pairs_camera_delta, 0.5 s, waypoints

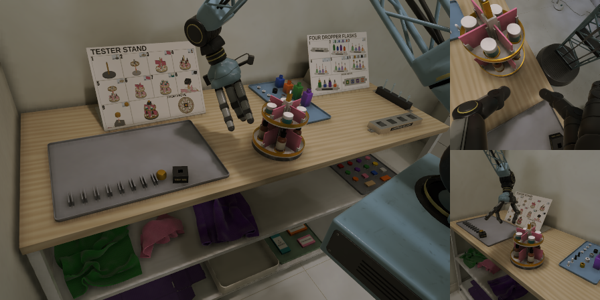R 53 -131 1011, 42 78 46, -3 51 -86, 57, tips 0 -41 176, 30 124 157, 0 39 178, -30 125 157. Camera 684, 10 -80 -60

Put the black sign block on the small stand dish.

position x=-151 y=+125 z=-56 rotation rx=+3.1 ry=-19.8 rz=+15.9 grip=+1 thumb thumb_x=+0 thumb_y=+0 thumb_z=+0 index index_x=+0 index_y=+0 index_z=+0 middle middle_x=+0 middle_y=+0 middle_z=+0 ring ring_x=+0 ring_y=+0 ring_z=+0
